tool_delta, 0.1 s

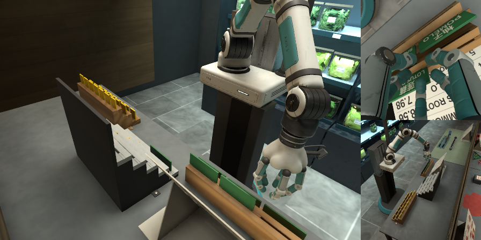R 262 490 427, -10 99 -9, -73 -13 -67, 31, tips 0 -24 146, 23 -7 147, 14 19 146, -14 19 147, -22 -8 147. Base. Camera 627, 2 55 84, 100 -3 0

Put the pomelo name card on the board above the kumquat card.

R537495520499500500501t500499500i500500500m500500500r500501500l500500500 B500500500
